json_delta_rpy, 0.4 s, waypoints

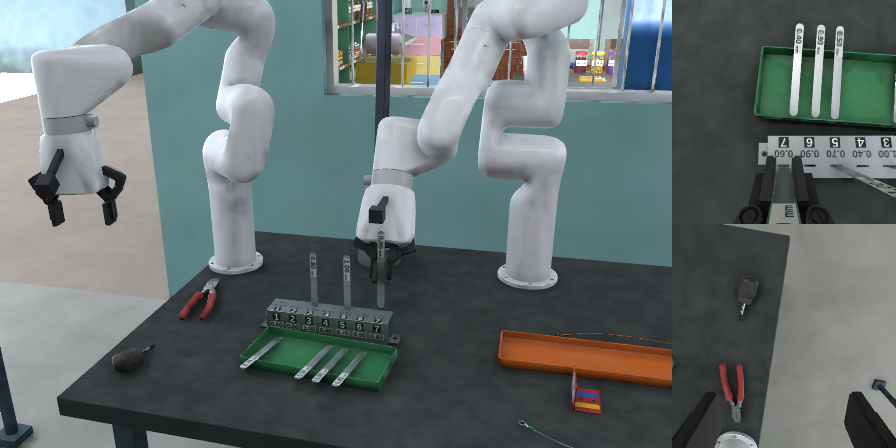R 440 -467 247, 4 5 -100, 4 -100 -4, 89. L 345 41 131, 52 -6 -85, -12 -99 0, 11. Camera 1463 156 636, -92 -16 -35, -17 99 -2

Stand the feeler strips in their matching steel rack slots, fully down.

{"left": {"position": {"x": 0.8, "y": 0.4, "z": -8.1}, "rotation": {"roll": 0.2, "pitch": 0.6, "yaw": 0.1}, "grip": 0.07}}
